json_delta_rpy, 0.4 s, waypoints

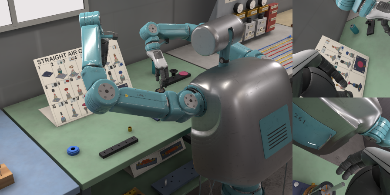R 414 95 159, 1 1 -100, -94 35 0, 52, tips 15 13 124, 24 80 125, 6 81 125. L 490 329 293, 0 0 -100, -71 71 0, 3, tips 15 -34 124, 16 -60 126, 6 -44 74. Base. Camera -641 1066 861, 67 -57 -48, -65 -76 -1

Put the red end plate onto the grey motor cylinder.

{"right": {"position": {"x": -0.1, "y": -0.2, "z": 29.9}, "rotation": {"roll": -0.1, "pitch": 0.0, "yaw": 0.0}, "grip": 0.55, "thumb": {"thumb_x": 0.1, "thumb_y": -0.4, "thumb_z": 0.0}, "index": {"index_x": 0.0, "index_y": 0.3, "index_z": 0.0}, "middle": {"middle_x": 0.8, "middle_y": -0.6, "middle_z": 0.0}}, "left": {"position": {"x": 0.0, "y": 0.0, "z": -0.1}, "thumb": {"thumb_x": 0.7, "thumb_y": 0.4, "thumb_z": 0.0}, "index": {"index_x": -0.1, "index_y": 0.0, "index_z": 0.0}, "middle": {"middle_x": -0.3, "middle_y": -0.1, "middle_z": 0.2}}, "base": {"forward": -0.3, "left": -0.3, "turn_left": 0.0}}
